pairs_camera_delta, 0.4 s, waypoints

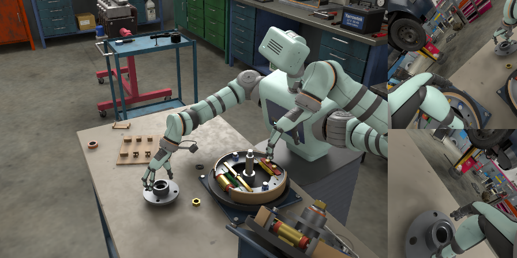R -112 174 1163, 3 86 51, -79 33 -51, 73, tips 13 -4 105, 20 81 107, 5 83 105. L 231 48 910, 3 86 51, 84 -29 45, 81, tips 13 10 103, 18 -89 104, 3 -90 105. Base. Camera 814, -3 -86 -51

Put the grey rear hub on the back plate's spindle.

R: position x=-1 y=+23 z=+16 rotation rx=+0.1 ry=+0.2 rz=-0.8 grip=-1 thumb thumb_x=+0 thumb_y=+0 thumb_z=+0 index index_x=+0 index_y=+4 index_z=-2 middle middle_x=+0 middle_y=+0 middle_z=+0 | L: position x=+0 y=-1 z=+0 rotation rx=+0.3 ry=-0.1 rz=-0.1 | base forward=+0 left=+0 turn_left=+0.0
